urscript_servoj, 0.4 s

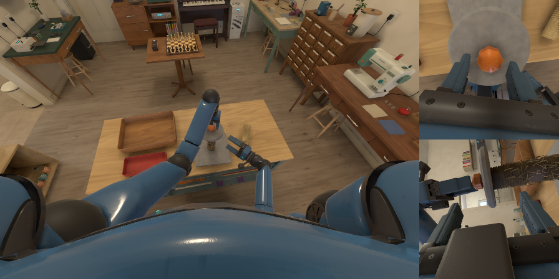R joints 17 -11 90 95 -66 -12, 490 -132 255, 67 75 0, 0 0 -100, 94. L joints -26 34 79 0 -111 -164, 574 -30 306, 4 -2 -100, -18 -98 2, 58. Torso joints 832. Base. Camera 98 -3 961, 51 -2 -86, -3 -100 0
servoj([0.3053, -0.1857, 1.5657, 1.6538, -1.1556, -0.2090]) # right
rq_move(0) # right
servoj([-0.4597, 0.5972, 1.3858, 0.0023, -1.9349, -2.8580]) # left
rq_move(98) # left
set_torso([0.832])
set_base([0.000, 0.000, 0.0000])

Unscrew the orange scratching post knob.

servoj([0.3058, -0.1856, 1.5652, 1.6540, -1.1568, -0.2093]) # right
servoj([-0.4590, 0.6315, 1.2565, 0.0019, -1.8906, -2.8583]) # left
